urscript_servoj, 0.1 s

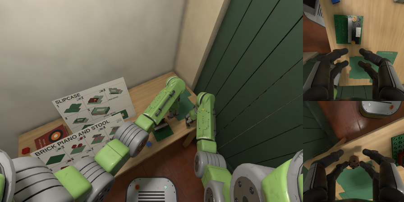R joints 11 -2 31 68 140 119 32, 490 -274 65, 1 1 -100, -13 99 1, 45, tips 19 -31 146, 18 30 147, -18 22 149, -18 -21 149. L joints -36 18 46 32 39 -117 -79, 510 -111 155, 1 0 -100, 90 44 0, 25, tips 19 21 147, 18 -21 146, -18 -20 147, -18 20 147. Torso joints 828. Base. Head 0 55. Camera 104 -1 865, 57 0 -82, 0 -100 0
servoj([0.1887, -0.0349, 0.5419, 1.1802, 2.4478, 2.0710, 0.5556]) # right
rq_move(164) # right
set_thumb([0.019, -0.031, 0.146]) # right
set_index([0.018, 0.030, 0.147]) # right
set_middle([-0.018, 0.022, 0.149]) # right
set_ring([-0.018, -0.021, 0.149]) # right
servoj([-0.6228, 0.3175, 0.7942, 0.5588, 0.6847, -2.0435, -1.3805]) # left
rq_move(204) # left
set_thumb([0.019, 0.021, 0.147]) # left
set_index([0.018, -0.021, 0.146]) # left
set_middle([-0.018, -0.020, 0.147]) # left
set_ring([-0.018, 0.020, 0.147]) # left
set_torso([0.828])
set_base([0.000, 0.000, 0.0000])
set_head([0.0001, 0.9607])

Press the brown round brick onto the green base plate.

set_index([0.018, 0.031, 0.147]) # right
set_middle([-0.018, 0.017, 0.148]) # right
set_ring([-0.018, -0.015, 0.148]) # right
servoj([-0.6294, 0.2726, 0.9535, 0.5520, 0.7466, -2.1795, -1.2289]) # left
set_index([0.018, -0.021, 0.147]) # left
set_middle([-0.018, -0.020, 0.146]) # left
set_base([0.000, 0.000, -0.0001])
set_head([0.0021, 0.9604])
